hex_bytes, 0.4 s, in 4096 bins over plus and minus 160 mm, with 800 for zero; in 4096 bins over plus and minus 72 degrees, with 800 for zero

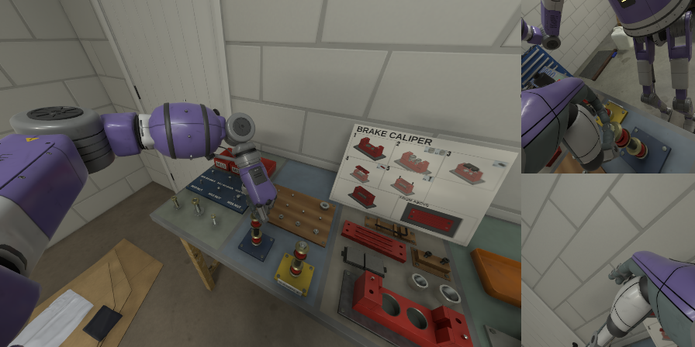R 345 55 216, -75 9 66, 63 -21 75, 96, tips 15 -12 123, 21 106 124, 4 106 125, -13 107 122. L -9 374 289, 1 100 0, -54 1 84, 4, tips 18 -33 106, 19 -59 108, 6 -45 62, -11 -43 56. Base. Camera 523, 0 63 78, 100 0 0

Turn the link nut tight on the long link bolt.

8008008008008008000008008008008008008008008008008008008008197ED80F8037FED57FFF800800800800800800800800800800800800800800800
